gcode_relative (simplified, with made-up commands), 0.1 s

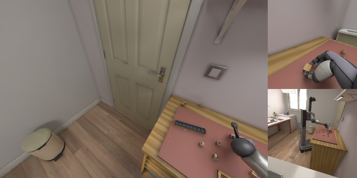R 363 -572 891, 64 -20 -74, -29 -96 0, 11, tips 13 22 104, 13 55 105, 6 37 55, -8 36 48. Base. Head 0 40. Camera 134 -3 1441, 77 0 -64, 0 -100 0

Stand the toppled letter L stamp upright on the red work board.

G91 G1 X-0.2 Y0.0 Z-1.4 A0.0 B0.0 C0.0 S0.0
